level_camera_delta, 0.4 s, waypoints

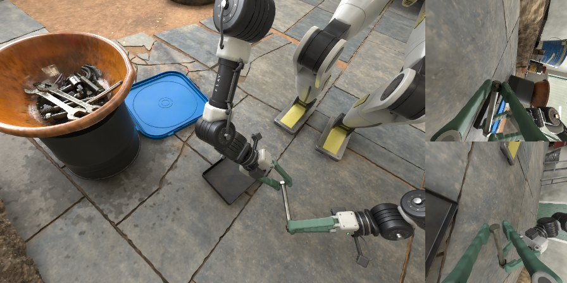R 290 659 279, 79 58 -22, 59 -81 -1, 30. L 298 659 137, -91 41 1, -41 -91 2, 23. Camera 747, 7 83 55, 100 -8 0

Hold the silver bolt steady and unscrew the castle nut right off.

R500500500500500500470 L500499500501500500477
